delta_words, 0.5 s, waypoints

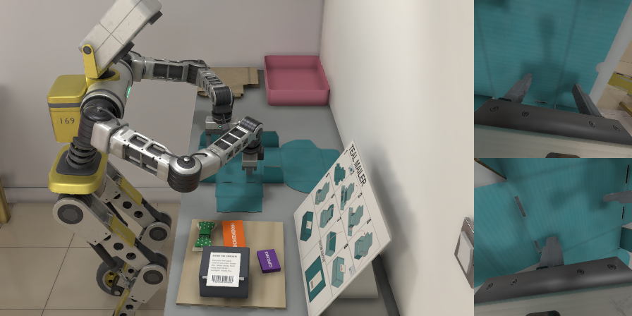R 43 975 1472, 0 95 30, 4 -30 95, 0. L -49 965 1596, 0 100 0, -100 0 7, 80. Base. Camera 1001, 0 53 85, 100 0 0

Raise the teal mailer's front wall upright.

R left 1 down 35 away 2 ccw 2 tipright 1 open 1 L left 60 down 9 near 4 cw 7 tipright 5 B500500500
